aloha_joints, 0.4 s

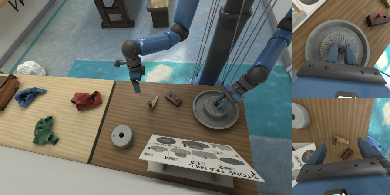R joints 29 14 102 0 -111 -136, 466 -433 219, 7 -4 -100, -96 -28 -6, 94. L joints -23 -10 100 19 -58 147, 431 -1 96, 37 -46 -80, -77 -63 0, 23. Torso joints 816. Base. Camera 826 -167 830, -40 -28 -87, -31 94 -16
[-0.403, -0.175, 1.737, 0.334, -1.011, 2.562, 0.25, 0.513, 0.238, 1.784, -0.001, -1.937, -2.367, 1.00, 0.816, 0.000, 0.000, 0.000]

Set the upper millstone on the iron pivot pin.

[-0.394, -0.192, 1.778, 0.335, -1.035, 2.561, 0.68, 0.513, 0.238, 1.785, -0.001, -1.938, -2.367, 1.00, 0.816, 0.000, 0.000, 0.000]
